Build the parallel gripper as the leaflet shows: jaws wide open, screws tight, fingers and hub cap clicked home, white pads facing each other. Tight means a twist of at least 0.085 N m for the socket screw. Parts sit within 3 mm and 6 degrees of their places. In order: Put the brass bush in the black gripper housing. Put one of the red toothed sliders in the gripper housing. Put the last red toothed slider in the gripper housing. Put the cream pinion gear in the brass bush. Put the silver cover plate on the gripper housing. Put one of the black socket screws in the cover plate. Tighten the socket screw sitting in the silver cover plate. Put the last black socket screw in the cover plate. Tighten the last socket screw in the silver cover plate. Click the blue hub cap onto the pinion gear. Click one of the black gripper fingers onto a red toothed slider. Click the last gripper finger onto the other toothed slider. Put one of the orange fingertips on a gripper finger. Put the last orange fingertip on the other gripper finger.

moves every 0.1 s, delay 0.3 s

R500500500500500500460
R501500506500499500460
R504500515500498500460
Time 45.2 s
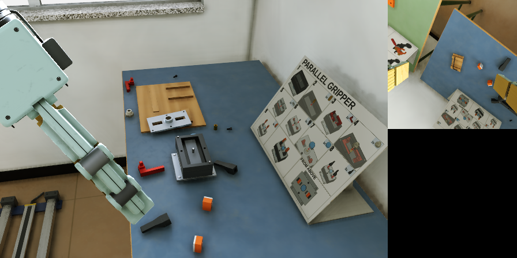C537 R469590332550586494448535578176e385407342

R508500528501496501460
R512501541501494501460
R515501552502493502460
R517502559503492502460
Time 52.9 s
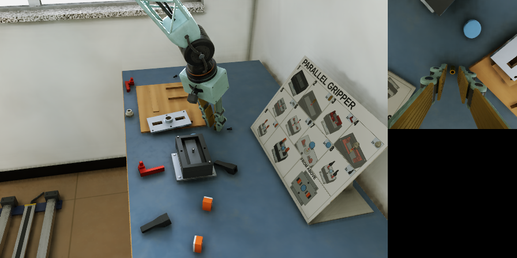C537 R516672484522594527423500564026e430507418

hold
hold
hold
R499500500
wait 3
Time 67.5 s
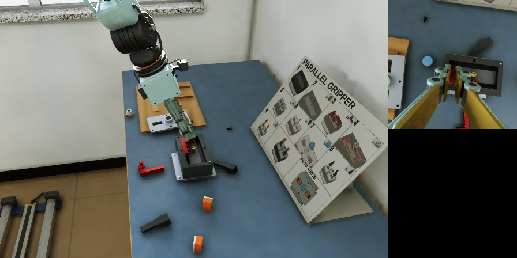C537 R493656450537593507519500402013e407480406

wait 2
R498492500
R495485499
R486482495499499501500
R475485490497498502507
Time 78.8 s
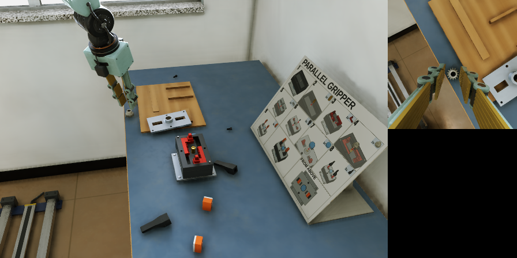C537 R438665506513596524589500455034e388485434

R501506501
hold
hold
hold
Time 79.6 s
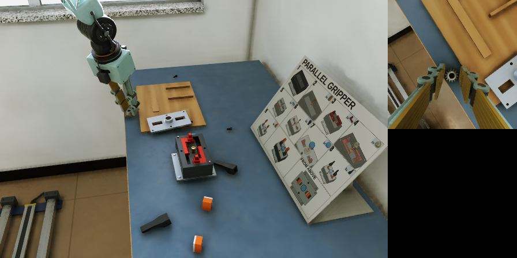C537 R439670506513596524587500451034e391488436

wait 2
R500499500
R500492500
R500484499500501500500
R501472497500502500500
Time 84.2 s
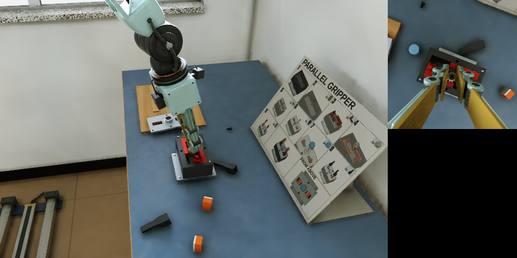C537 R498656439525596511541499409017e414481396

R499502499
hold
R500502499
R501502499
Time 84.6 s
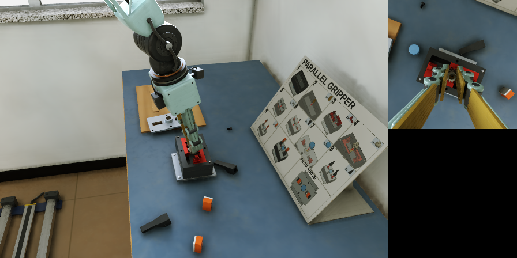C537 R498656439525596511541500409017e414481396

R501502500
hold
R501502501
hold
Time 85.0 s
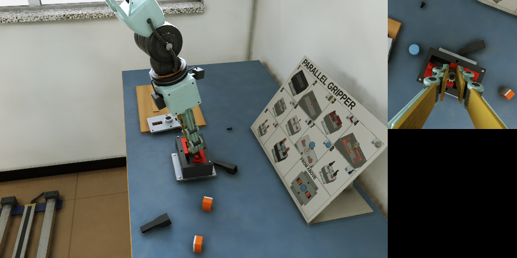C537 R498657439524596511541500409017e414481396

R500502500
hold
hold
R500502500500500500510
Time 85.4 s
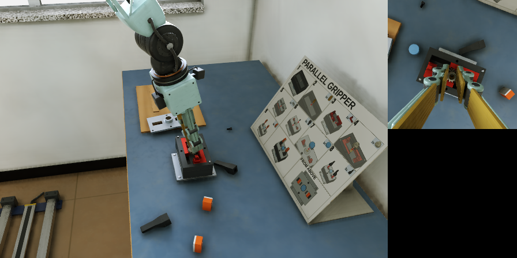C537 R498657439524596511541500409017e414481396

R500502500500500500509
hold
hold
hold
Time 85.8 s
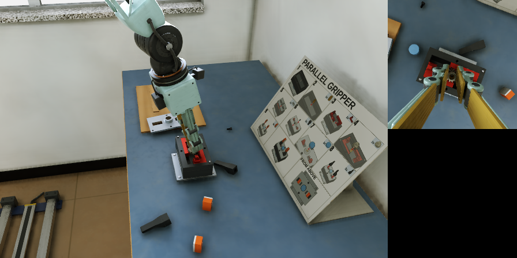C537 R498657439524596511542500409024e414481396

hold
hold
hold
R499493500
R497485501500499500500
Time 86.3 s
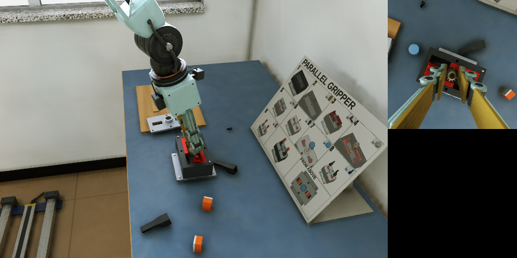C537 R498657439524596511541500409027e414481396

R492478508499494500500
R488476518498488500521
R483479532497481501500
R480486544496474501500
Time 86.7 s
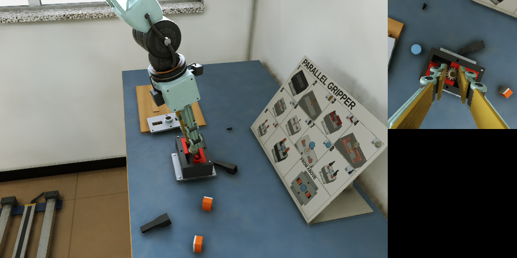C537 R496651440524596512545499411026e410478395

R479494550496469501500
R478498551497467501500
R479502551497466501500
R479506552498465501500
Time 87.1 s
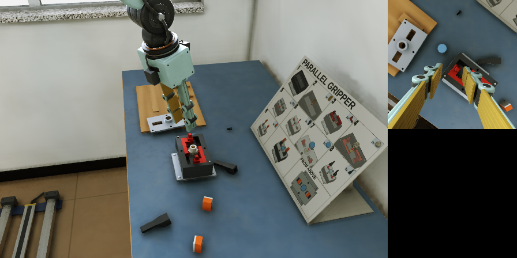C537 R487645457519597513574495433047e404476401

R481515550500466500500
R483523545501470500500
R488529534502476500500
R494531524502483500500
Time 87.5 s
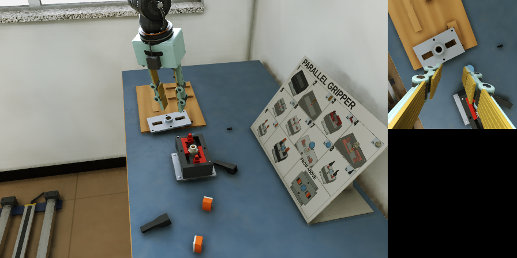C537 R479647480511598516598492480047e404482413

R498525512502489501500
R499517505502494501500
R500507501
hold
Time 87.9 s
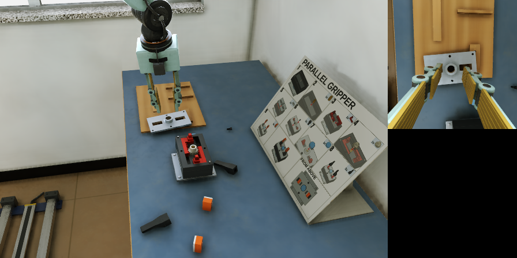C537 R475660491506598517599493508047e409491422

hold
hold
R501506500
R502511500
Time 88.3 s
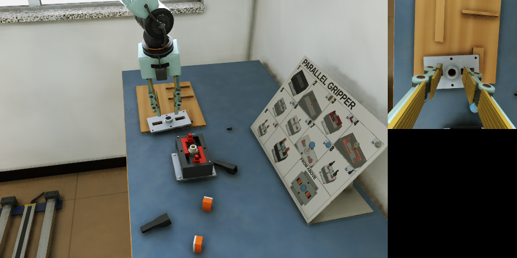C537 R475661491505598519599493509047e410491423

R502513501
R501511502
R500510502
R500508501
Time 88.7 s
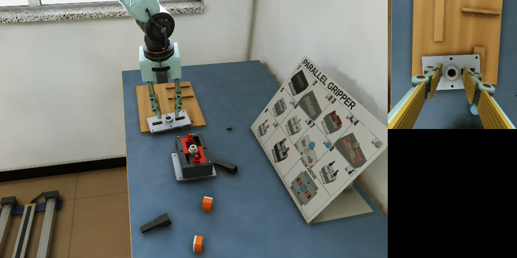C537 R475665491505598519599493509047e412494424

hold
R500501500
hold
hold
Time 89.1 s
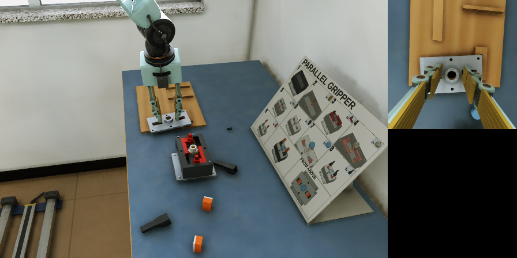C537 R476668492505598519599493509047e413496425

R500500500501499500460
R500500500501499500460
R500500499500500500460
R500500500500501500460
R500500500500500500467
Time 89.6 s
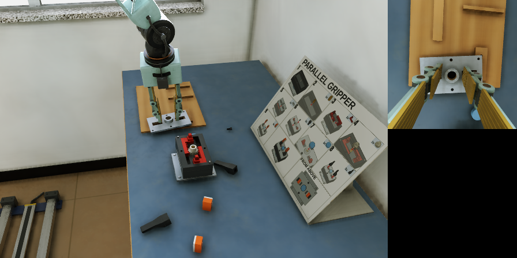C537 R476669492505598520599493510045e413496425

hold
R500496500
R500489500500501500500
R501478496499506501500
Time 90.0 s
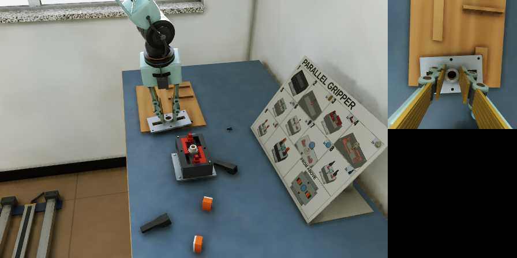C537 R475668492505598520599493510031e413496425

R504468491499514502500
R508465482499522502500
R512469471498529503500
R515476465498533503500
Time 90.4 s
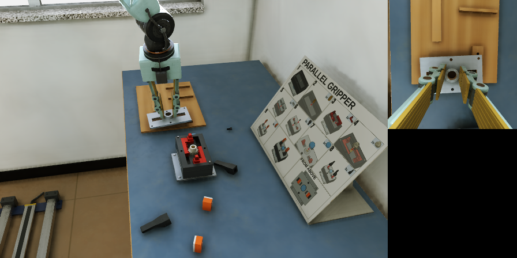C537 R476662490506598519600494503030e411493423

R516483463498535503500
R516489462498536502500
R517493462498536501500
R517494462498537500500
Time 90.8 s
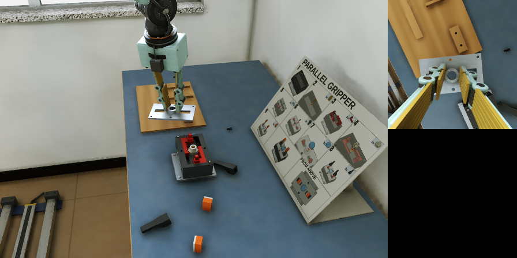C537 R482649475510599514588498452030e407483412

R518496460499537500500
R518498457499537499500
R519499456500535499500
R518500459500529499500
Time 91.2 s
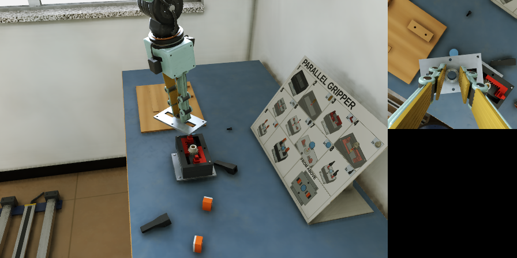C537 R490646458514599507548500412030e408480405

R515503466499521499500
R508507480499512499500
R503509491498505499500
hold
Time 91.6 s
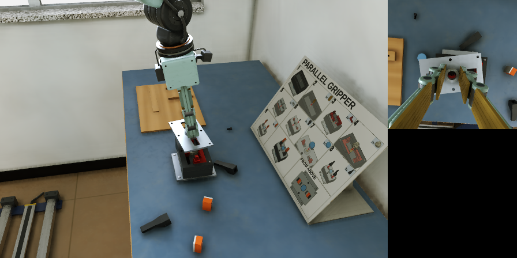C537 R497646441516599502506501400030e411479398

R500501500
hold
hold
R500502500501504500500
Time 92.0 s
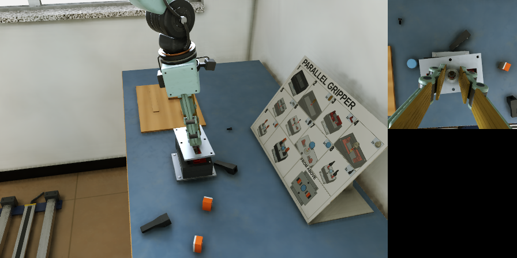C537 R498649439517598500501499400030e412480398

R501504500501507499500
R501505499
R500506500500501500500
R500506500
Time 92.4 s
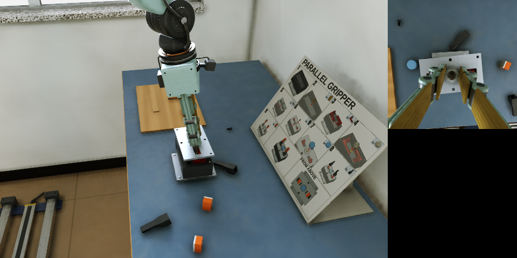C537 R498650439518598500496500400030e412481399

R500505500
R500503500
R500503500
R499503500
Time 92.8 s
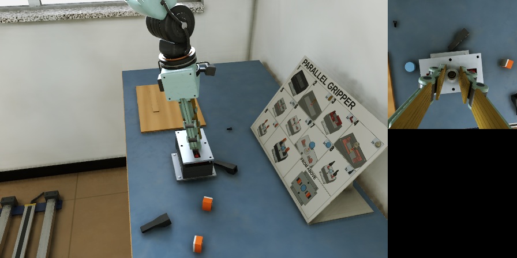C537 R498652438518598499495500400030e414482399

hold
R499505500
R500506500
R500507500
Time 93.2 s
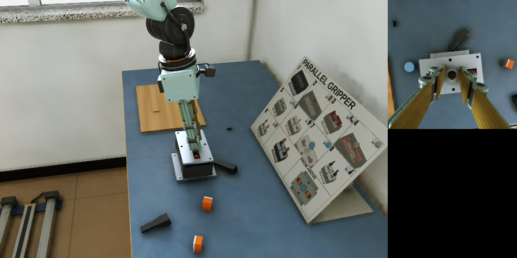C537 R498653438518598499495500400030e414482400

R499507500
hold
hold
R499505499500501495500
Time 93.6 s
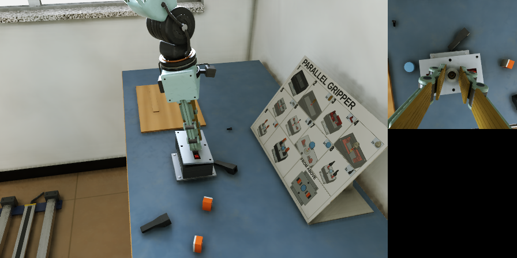C537 R498653438517598499495500400030e414483400

R498504500500501491500
R498503501500501492500
R499504502499500496500
R499504502
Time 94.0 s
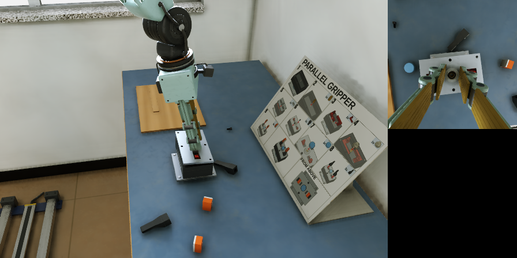C537 R498653438524597499494501400030e412481400

R499504501
R499504499
R499504498
R500504498
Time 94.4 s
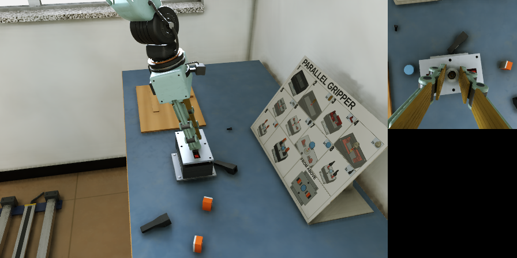C537 R498653439528596498494500400030e410480401

R501504498
R501504499
R501504500
hold
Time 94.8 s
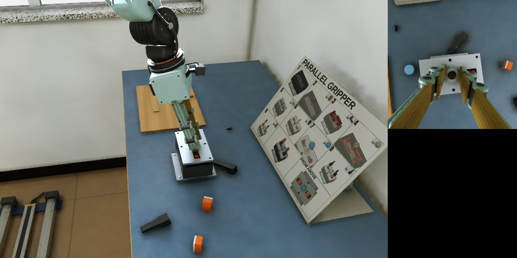C537 R498653439528596499494501400030e410480401

R501504501
R500504500
hold
hold
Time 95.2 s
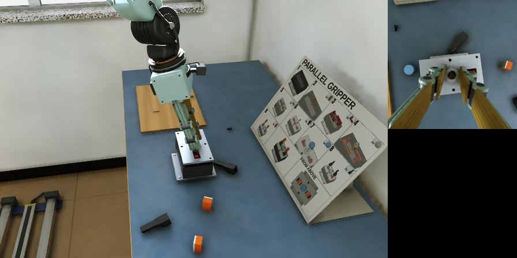C537 R498653439527596498494500400030e410481401

hold
R499501499
R499499499500500499500
R499500500
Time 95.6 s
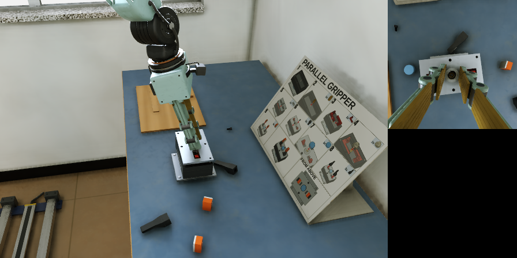C537 R498653439527596498494500400030e410480401

R500502500
R500503500
hold
R500504500
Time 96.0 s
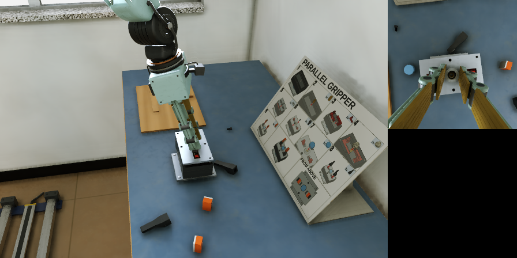C537 R497653438528596498494500400030e410480401

hold
hold
R500500500
R500497500
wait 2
R500499501
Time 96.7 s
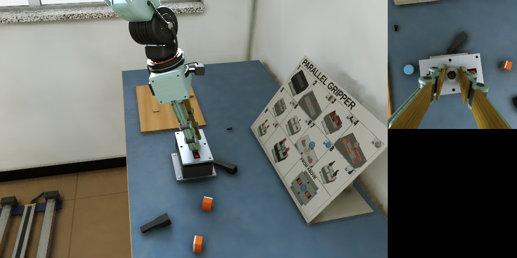C537 R497653438528596498494500400030e410480401

hold
R500499500
hold
hold
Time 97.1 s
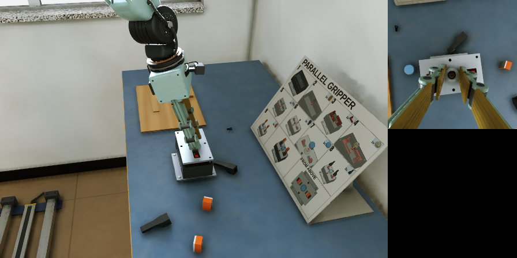C537 R497652439528596498494500400030e409480401

R499500500500501501500
R499501499
R500503499
R500503500
R500502500
